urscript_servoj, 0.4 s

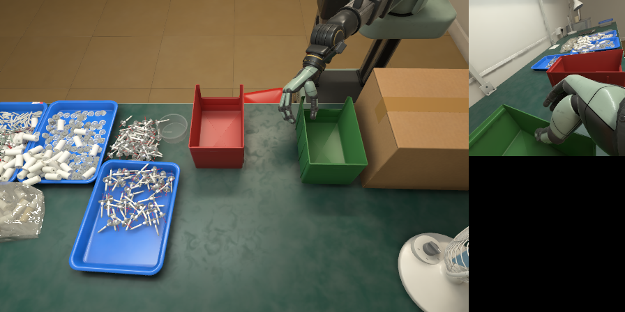R joints 44 90 54 65 21 -33 40, 612 -426 130, 75 19 -64, 23 -97 -1, 44, tips 15 17 124, 21 76 126, 4 76 125, -12 76 121. Torso joints 490. Camera 1115 -604 759, -51 -2 -86, -1 100 -1
servoj([0.7621, 1.5701, 0.054, 0.065, 0.3594, -0.5844, 0.6979])
rq_move(138)
set_thumb([0.015, 0.017, 0.124])
set_index([0.021, 0.076, 0.126])
set_middle([0.004, 0.076, 0.125])
set_ring([-0.012, 0.076, 0.121])
set_torso([0.490])

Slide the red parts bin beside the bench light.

servoj([0.8662, 1.6593, 0.071, 0.082, 0.2870, -0.6615, 0.7861])
set_thumb([0.015, 0.018, 0.124])
set_index([0.021, 0.077, 0.126])
set_ring([-0.012, 0.077, 0.121])
